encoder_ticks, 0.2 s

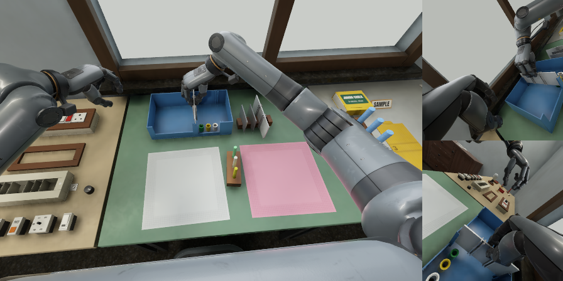R joints 55 25 -39 73 86 -75 -52, 625 7 877, 1 10 -99, -4 99 10, 0, tips 16 40 123, 24 54 125, 6 53 124, -14 42 56. L joints 6 64 -8 129 55 -51 17, 564 238 982, 29 -16 -94, -83 44 -33, 30, tips 17 -23 124, 26 -70 125, 6 -70 124, -13 -41 67. Torso joints 620. Base. Camera 122 -6 1363, 56 -5 -83, -9 -100 0
2672,2337,1607,2881,3023,1199,1456,0,16,40,123,24,54,125,6,53,124,-14,42,56,2120,2772,1962,3517,2670,1472,2238,30,17,-23,124,26,-70,125,6,-70,124,-13,-41,67,620,0,0,2048

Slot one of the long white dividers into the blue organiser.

2663,2328,1602,2864,3017,1212,1437,0,19,58,116,23,43,121,6,45,120,-13,42,56,2120,2772,1962,3516,2670,1472,2237,30,17,-24,124,26,-70,125,6,-70,124,-13,-41,67,620,0,0,2048
